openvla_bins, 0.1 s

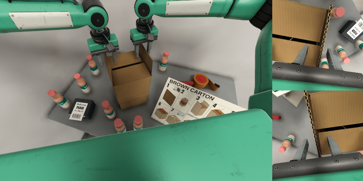R 33 -190 577, -1 52 86, -93 30 -19, 51. L -129 -133 541, 1 52 85, -94 29 -17, 50. Base. Head -10 58. Camera 748, 0 -52 -85

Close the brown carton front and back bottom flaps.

128 125 123 128 128 128 117 128 125 123 128 128 128 115 128 128 128 128 128
